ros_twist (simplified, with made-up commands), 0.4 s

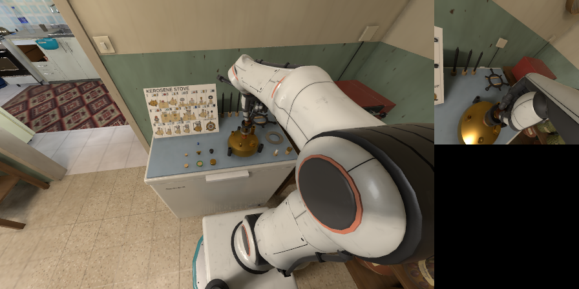R 556 -90 247, -1 1 -100, 64 -77 -1, 2, tips 22 54 176, 33 76 177, 9 78 178, -14 60 80, -31 59 72. Base. Head -8 50. Camera 17 145 708, 64 -9 -77, -14 -99 0

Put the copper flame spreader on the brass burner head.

twist: {linear: {x: 0.001, y: 0.000, z: -0.009}, angular: {x: 0.00, y: 0.00, z: 0.00}}
gripper: {position: 0.000}
thumb: {thumb_x: -0.004, thumb_y: -0.001, thumb_z: -0.001}
index: {index_x: 0.001, index_y: 0.004, index_z: 0.002}
middle: {middle_x: 0.000, middle_y: 0.000, middle_z: 0.000}
ring: {ring_x: -0.001, ring_y: 0.002, ring_z: -0.002}
little: {little_x: 0.000, little_y: 0.000, little_z: 0.000}
cmd_vel: {linear: {x: 0.000, y: 0.000}, angular: {z: 0.000}}
head: {pan: 0.00, tilt: 0.00}
